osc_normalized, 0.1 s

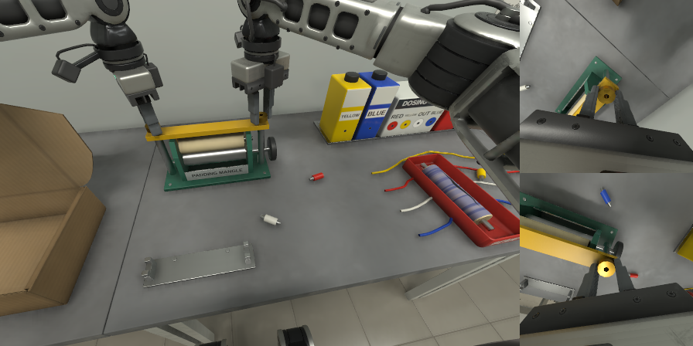R 535 -72 157, 0 0 -100, 57 -82 0, 29. L 527 164 156, 0 0 -100, 88 48 0, 28. Base. Head -8 46. Camera 120 -11 402, 69 -10 -72, -14 -99 0

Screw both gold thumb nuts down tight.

[0.000, 0.000, 0.000, 0.000, 0.000, -0.351, 0.75, 0.003, 0.000, -0.003, 0.000, 0.000, -0.349, 0.74, 0.000, 0.000, 0.000, 0.000, 0.000]
